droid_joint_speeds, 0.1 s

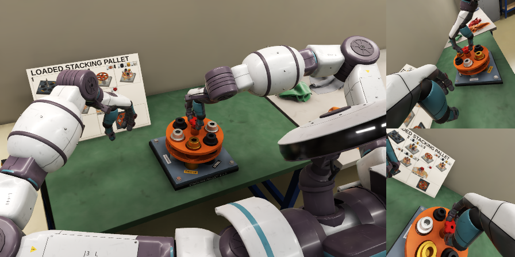R joints 148 26 -99 117 -109 86 -83, 680 63 181, 0 0 -100, 100 -8 0, 30, tips 20 31 152, 35 81 154, 8 84 154. L joints 125 73 -72 107 107 -70 -20, 690 331 194, 0 -1 -100, -57 82 -1, 47, tips 22 -25 153, 34 -91 154, 9 -92 155. Torso joints 281. Base. Camera -185 485 921, 70 -34 -63, -37 -92 8

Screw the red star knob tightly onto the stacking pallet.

[0.01, -0.01, 0.02, -0.07, 0.02, 0.00, -0.06, 0.62, 0.009, -0.052, -0.002, -0.010, 0.065, 0.001, 0.000, 0.054, 0.002, 0.00, 0.00, 0.00, 0.00, 0.00, 0.00, 0.00, 0.61, 0.000, 0.000, 0.000, 0.000, 0.000, 0.000, 0.000, 0.000, 0.000, 0.000, 0.000, 0.000, 0.00]
